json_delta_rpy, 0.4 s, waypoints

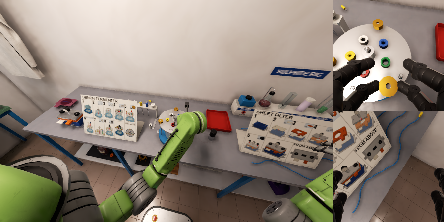R 424 -613 1119, 33 -47 -82, -82 -57 0, 126, tips 18 -74 147, 18 74 147, -18 74 147, -18 -74 147. L 553 10 1069, 67 13 -73, 18 -98 0, 40, tips 19 28 147, 18 -28 147, -18 -19 146, -18 20 146. Base. Camera 112 15 1572, 69 15 -70, 21 -98 0

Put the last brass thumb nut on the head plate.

{"right": {"position": {"x": 0.1, "y": -0.2, "z": -0.2}, "thumb": {"thumb_x": 0.0, "thumb_y": 0.1, "thumb_z": 0.0}, "index": {"index_x": 0.0, "index_y": -0.1, "index_z": 0.0}, "middle": {"middle_x": 0.0, "middle_y": -0.1, "middle_z": 0.0}, "ring": {"ring_x": 0.0, "ring_y": 0.1, "ring_z": 0.0}}, "left": {"position": {"x": 31.1, "y": -22.1, "z": -11.8}, "rotation": {"roll": -0.2, "pitch": -0.4, "yaw": 0.3}, "thumb": {"thumb_x": 0.0, "thumb_y": 0.1, "thumb_z": 0.0}, "index": {"index_x": 0.0, "index_y": -0.1, "index_z": -0.1}, "middle": {"middle_x": 0.0, "middle_y": 16.0, "middle_z": -5.6}, "ring": {"ring_x": 0.0, "ring_y": -16.4, "ring_z": -5.8}}, "base": {"forward": 0.0, "left": -0.1, "turn_left": 0.0}}
